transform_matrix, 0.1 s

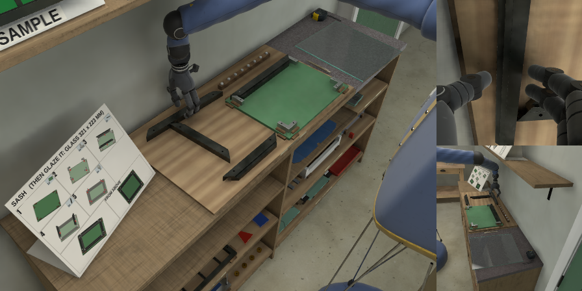R 931 -123 55, 0 0 -100, -97 24 0, 49, tips 0 -37 176, 15 35 178, -15 35 178. Base. Camera 162 823 1124, 37 -58 -73, -84 -54 0
matrix: -0.238 -0.971 -0.005 0.931 -0.971 0.238 -0.002 -0.123 0.003 0.004 -1.000 0.055; gripper: 0.049; thumb: 0.000 -0.037 0.176; index: 0.015 0.035 0.178; middle: -0.015 0.035 0.178
base: 0.000 0.000 0.000

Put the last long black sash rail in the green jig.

matrix: -0.238 -0.971 0.001 0.931 -0.971 0.238 0.001 -0.123 -0.001 -0.001 -1.000 0.040; gripper: 0.050; index: 0.015 0.036 0.178
base: 0.000 0.000 0.001
